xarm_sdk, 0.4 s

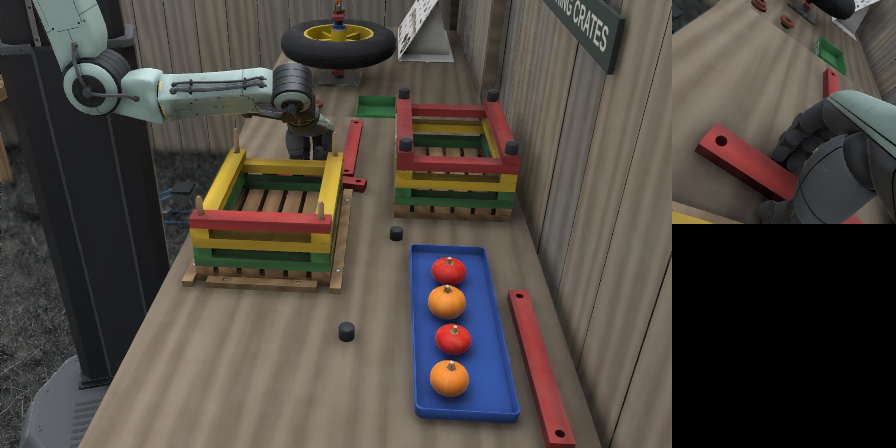R 80 440 869, 0 0 -100, -87 49 0, 44, tips 19 24 148, 31 88 150, 8 88 150, -14 48 79. Base. Camera 1282 199 1483, -83 21 -52, 25 97 0
arm.set_servo_cartesian([80.2, 440.5, 869.0, -179.8, -0.2, -119.6])
arm.set_gripper_position(328)
arm.move_thumb(19.4, 24.3, 148.3)
arm.move_index(31.2, 87.8, 150.0)
arm.move_middle(8.4, 88.0, 149.5)
arm.move_ring(-13.6, 48.4, 79.5)
base.move(0.0, 0.0, 0.0)

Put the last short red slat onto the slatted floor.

arm.set_servo_cartesian([80.2, 440.7, 869.1, -179.8, -0.2, -119.6])
arm.set_gripper_position(225)
arm.move_thumb(19.4, 33.0, 148.3)
arm.move_index(31.2, 78.9, 150.0)
arm.move_middle(8.4, 79.8, 149.5)
arm.move_ring(-13.6, 48.3, 79.3)
base.move(-0.1, 0.0, 0.0)
